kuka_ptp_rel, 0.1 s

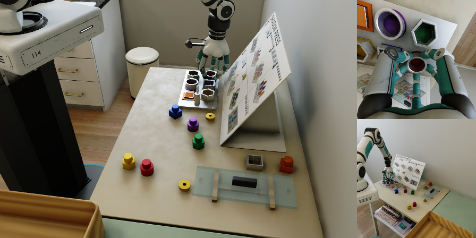R joints -51 60 80 2 45 -22, 431 467 818, -8 -5 -100, 32 94 -7, 41, tips 0 -28 146, 28 -9 146, 17 23 146, -16 23 147, -27 -9 146. Torso joints 745. Base. Camera 834 -488 1418, -39 68 -62, 87 49 -1

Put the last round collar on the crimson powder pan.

PTP_REL {A1 0.01, A2 0.23, A3 -0.17, A4 0.00, A5 -0.06, A6 -0.01}
GRIP(26.2)
